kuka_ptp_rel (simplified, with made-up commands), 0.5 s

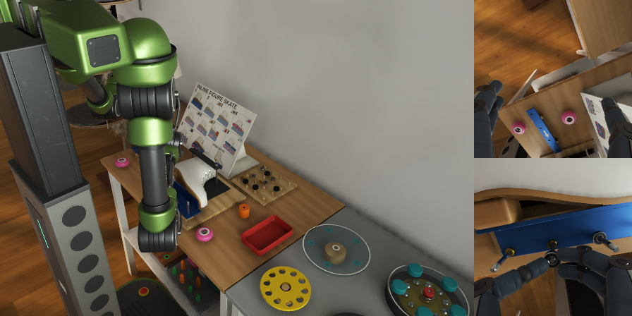R joints -49 -17 128 20 -76 150, 265 43 97, 0 0 -100, -17 -99 0, 9, tips 0 -14 129, 12 13 131, -12 12 130. L joints 42 30 92 41 -107 121, 534 539 223, 0 -1 -100, 82 -57 0, 126, tips 0 75 145, 12 -74 147, -12 -74 147. Torso joints 660. Base. Camera -333 -908 960, 60 57 -56, 71 -71 3

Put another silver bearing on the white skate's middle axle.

R: PTP_REL {A1 0.05, A2 -1.04, A3 -5.31, A4 0.73, A5 5.91, A6 -2.37}
R: GRIP(0.0)
R: SET_thumb({thumb_x 0.0, thumb_y -0.8, thumb_z 1.1})
R: SET_middle({middle_x 0.0, middle_y 1.0, middle_z 0.4})
L: PTP_REL {A1 0.00, A2 0.02, A3 -0.06, A4 -0.01, A5 0.02, A6 -0.02}
